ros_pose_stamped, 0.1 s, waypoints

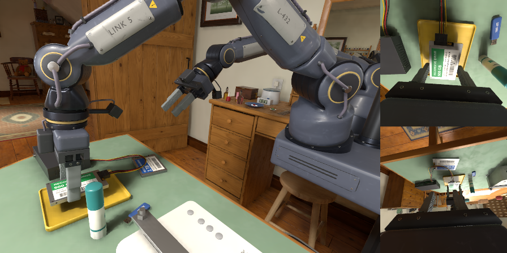R 328 436 154, 1 75 -66, -100 0 -1, 46. L 269 703 42, -1 9 -100, -100 -4 1, 69. Camera -132 727 294, 74 -58 -33, -60 -80 7
right_pose: {position: {x: 0.3285, y: 0.4365, z: 0.1541}, orientation: {x: -0.646, y: 0.644, z: 0.285, w: 0.294}}
right_gripper: {position: 0.0457}
left_pose: {position: {x: 0.2688, y: 0.7031, z: 0.0422}, orientation: {x: -0.720, y: 0.692, z: 0.034, w: 0.028}}
left_gripper: {position: 0.0690}

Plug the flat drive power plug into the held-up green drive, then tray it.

right_pose: {position: {x: 0.3282, y: 0.4367, z: 0.1541}, orientation: {x: -0.646, y: 0.645, z: 0.286, w: 0.292}}
left_pose: {position: {x: 0.2682, y: 0.7044, z: 0.0208}, orientation: {x: -0.723, y: 0.690, z: 0.029, w: 0.023}}
left_gripper: {position: 0.0595}
